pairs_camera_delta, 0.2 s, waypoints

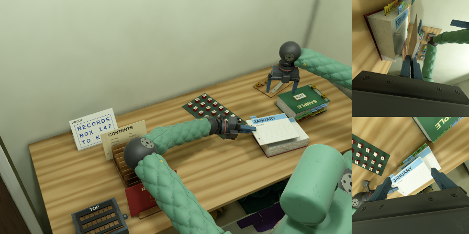R 473 -121 1740, 0 72 70, 100 6 -7, 102. L 352 59 1756, 99 9 8, 12 -66 -74, 5. Base. Camera 1388, -1 -72 -70

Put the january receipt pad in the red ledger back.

R: position x=+0 y=+0 z=+0 | L: position x=+48 y=-1 z=+27 rotation rx=-5.7 ry=+1.0 rz=-1.5 grip=-4 | base forward=+0 left=+0 turn_left=+0.1
